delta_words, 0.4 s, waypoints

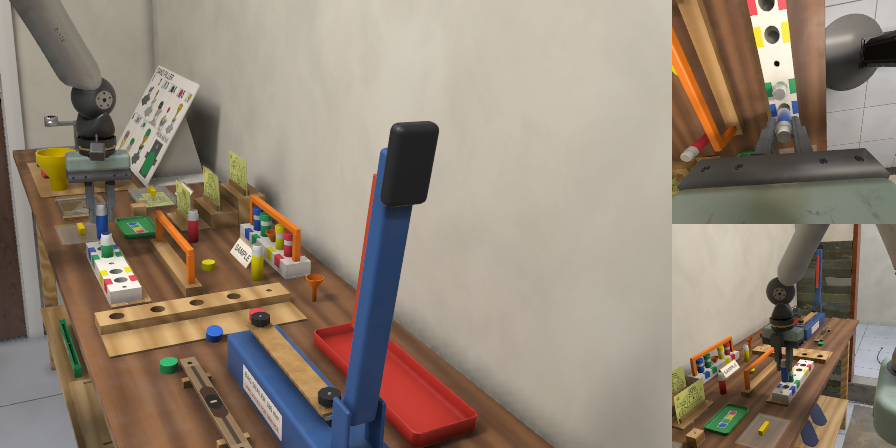R -425 440 1257, 0 100 0, -91 0 -40, 21. Base. Camera 537, 2 33 94, 100 -5 0

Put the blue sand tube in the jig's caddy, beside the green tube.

R down 11 ccw 4 close 4
